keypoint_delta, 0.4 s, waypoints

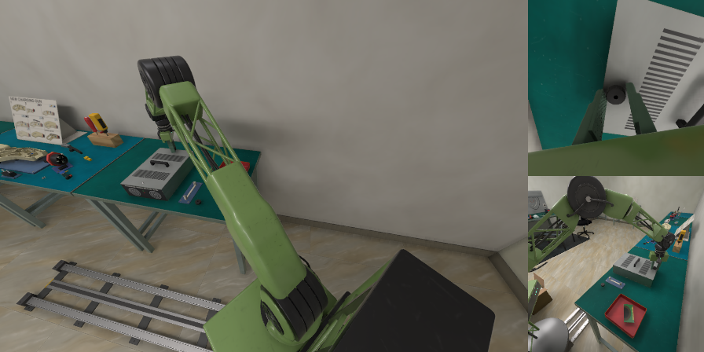R -539 600 887, 0 100 0, 29 0 -96, 33. Camera 693, 0 67 74, 100 0 0

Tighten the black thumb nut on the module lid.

R500500499472500481528501522
